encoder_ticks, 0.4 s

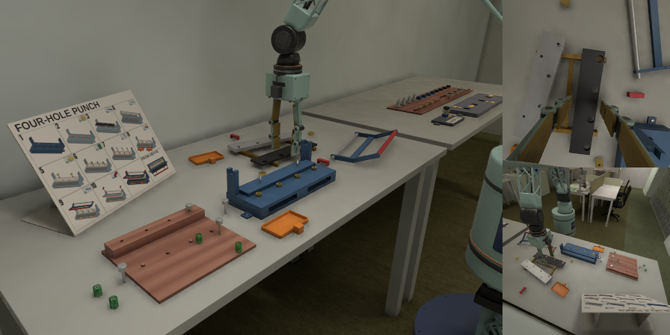R joints 73 39 110 1 31 108, 243 -689 42, 0 0 -100, 3 100 0, 73. Torso joints 37. Base. Camera 1211 102 486, -66 -65 -39, -70 71 0
2878,2491,3303,2054,2399,3281,73,37,0,0,2048

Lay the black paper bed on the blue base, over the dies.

2878,2491,3303,2054,2400,3281,49,37,0,0,2048
